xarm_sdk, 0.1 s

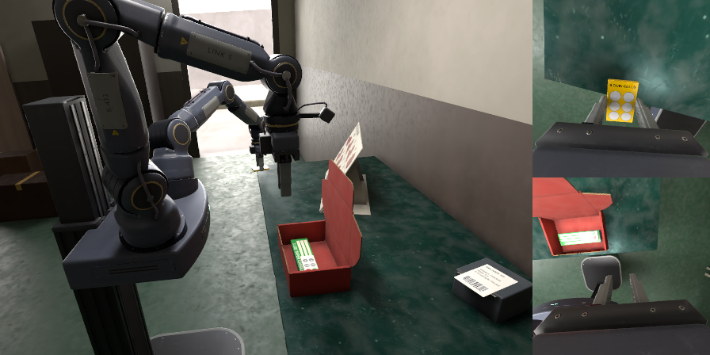R 379 -266 349, 0 0 -100, 0 -100 0, 30. L 378 689 54, -1 0 -100, 18 -98 0, 49. Base. Camera 301 -892 622, 6 93 -37, 99 -9 -6
right.set_servo_cartesian([379.1, -266.4, 349.1, 179.9, 0.1, 0.0])
right.set_gripper_position(233)
left.set_servo_cartesian([378.0, 689.4, 53.8, -179.8, 0.4, 10.6])
left.set_gripper_position(377)
base.move(0.0, 0.0, 0.0)

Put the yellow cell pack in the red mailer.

right.set_servo_cartesian([379.0, -267.3, 349.0, 179.9, 0.1, 0.0])
left.set_servo_cartesian([383.3, 639.8, 61.7, -179.9, 0.4, 4.1])
left.set_gripper_position(304)
base.move(0.0, -0.1, 0.0)
